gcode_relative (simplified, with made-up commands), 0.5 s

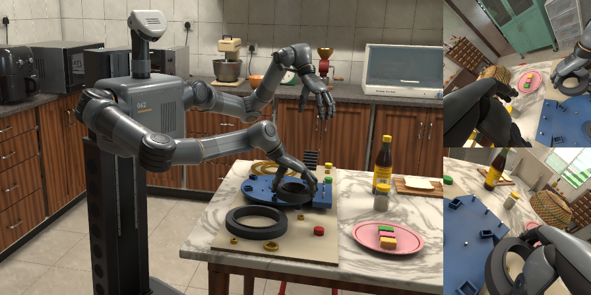R 551 204 110, 0 2 -100, 78 62 2, 96, tips 17 -14 121, 30 112 121, 6 112 123, -18 106 121. L 481 412 322, 0 0 -100, -97 26 0, 96, tips 17 13 122, 29 -106 123, 6 -107 125, -18 -107 121. Base. Camera 1292 -1015 681, -62 72 -29, 75 66 2

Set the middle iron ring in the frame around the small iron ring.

T1 G91 G1 X-77.8 Y62.5 Z16.0 A0.0 B0.0 C0.0 S94.4
T1 M100 (thumb) 0.0 -1.1 0.0
T1 M100 (index) 0.0 -1.3 0.1
